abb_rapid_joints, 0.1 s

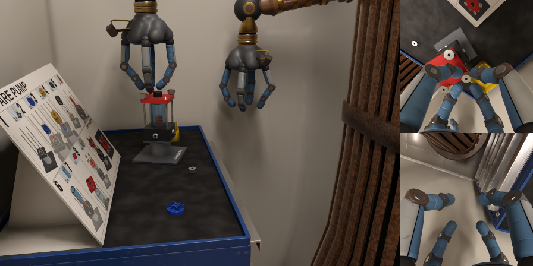R joints -3 -42 13 121 9 -79 18, 203 -332 103, 0 0 -100, 89 -45 0, 66, tips 0 -43 179, 42 0 179, 0 42 179, -42 0 179. L joints -5 62 -106 77 64 -70 -94, 498 -218 197, 0 0 -100, 100 -9 0, 28, tips 0 23 179, 23 0 179, 0 -24 179, -24 0 179. Torso joints 845. Base. Camera 490 804 382, -11 -94 -31, -99 13 -2
T_ROB_R: MoveAbsJ [-2.6,-42.4,13.1,120.7,8.9,-79.1,18.0], vmax, fine, tool0;
T_ROB_R: g_MoveTo 65.6;
T_ROB_R: Set_thumb [0.0,-42.8,179.0];
T_ROB_R: Set_index [42.5,0.0,178.8];
T_ROB_R: Set_middle [0.0,42.4,178.8];
T_ROB_R: Set_ring [-42.4,0.0,178.8];
T_ROB_L: MoveAbsJ [-5.3,61.9,-106.3,76.8,64.4,-69.5,-94.0], vmax, fine, tool0;
T_ROB_L: g_MoveTo 27.9;
T_ROB_L: Set_thumb [0.0,23.4,178.6];
T_ROB_L: Set_index [23.4,0.1,178.9];
T_ROB_L: Set_middle [-0.2,-24.1,178.9];
T_ROB_L: Set_ring [-23.6,-0.2,179.0];
Set_torso [844.6];
Set_base [0.0,0.0,0.0];

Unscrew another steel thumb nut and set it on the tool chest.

T_ROB_R: g_MoveTo 65.9;
T_ROB_R: Set_index [43.1,0.0,179.4];
T_ROB_R: Set_middle [0.0,43.1,179.4];
T_ROB_R: Set_ring [-43.1,0.0,179.4];
T_ROB_L: MoveAbsJ [-6.2,64.0,-109.3,76.5,67.1,-66.9,-117.6], vmax, fine, tool0;
T_ROB_L: g_MoveTo 22.6;
T_ROB_L: Set_thumb [0.0,19.4,178.6];
T_ROB_L: Set_index [18.4,0.1,178.9];
T_ROB_L: Set_middle [-0.2,-19.1,178.9];
T_ROB_L: Set_ring [-18.6,-0.2,179.0];
Set_base [0.0,-0.2,0.0];
